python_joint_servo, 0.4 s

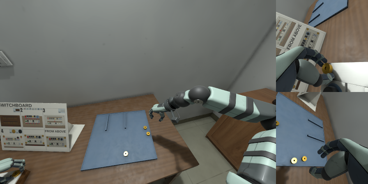R joints 136 65 58 122 52 -14 -72, 446 -214 970, -1 0 -100, 70 71 0, 35, tips 13 15 104, 20 63 105, 5 63 105, -9 34 56. L joints 127 85 47 74 64 -37 -144, 410 507 845, 0 0 -100, -64 77 0, 28, tips 14 -19 104, 20 -60 105, 5 -61 105, -9 -34 53. Torso joints 661. Base. Camera 138 -21 1410, 78 -21 -59, -26 -97 0
right.servo_j([2.380, 1.140, 1.017, 2.123, 0.916, -0.241, -1.265])
right.gripper.move(0.035)
right.move_thumb(0.013, 0.015, 0.104)
right.move_index(0.020, 0.063, 0.105)
right.move_middle(0.005, 0.063, 0.105)
right.move_ring(-0.009, 0.034, 0.056)
left.servo_j([2.217, 1.479, 0.818, 1.297, 1.112, -0.638, -2.513])
left.gripper.move(0.028)
left.move_thumb(0.014, -0.019, 0.104)
left.move_index(0.020, -0.060, 0.105)
left.move_middle(0.005, -0.061, 0.105)
left.move_ring(-0.009, -0.034, 0.053)
torso.move(0.661)
base.move(0.000, 0.000, 0.000)

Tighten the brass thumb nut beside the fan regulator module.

right.servo_j([2.382, 1.141, 1.018, 2.125, 0.917, -0.241, -1.263])
right.move_index(0.020, 0.063, 0.106)
right.move_middle(0.005, 0.063, 0.106)
right.move_ring(-0.009, 0.034, 0.055)
left.servo_j([2.262, 1.577, 0.858, 1.406, 1.098, -0.487, -2.344])
left.gripper.move(0.031)
left.move_thumb(0.013, -0.017, 0.104)
left.move_ring(-0.009, -0.034, 0.054)
